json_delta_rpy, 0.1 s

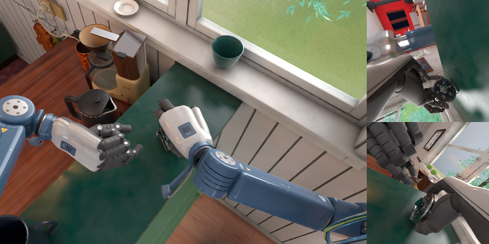R 564 221 1219, 41 1 -91, 88 24 40, 109, tips 23 4 177, 33 137 180, 8 132 178, -14 61 80, -31 59 73. L 538 338 1273, 29 -88 -38, 95 30 4, 24, tips 21 -35 177, 22 -98 178, 9 -62 106, -14 -57 94, -30 -55 85. Camera 186 314 1968, 47 -16 -87, -23 -97 5

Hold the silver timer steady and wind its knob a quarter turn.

{"right": {"position": {"x": 0.5, "y": -0.1, "z": -0.2}, "grip": 0.69}, "left": {"position": {"x": 0.6, "y": -2.6, "z": -5.0}, "rotation": {"roll": 0.2, "pitch": 0.7, "yaw": -0.8}}}
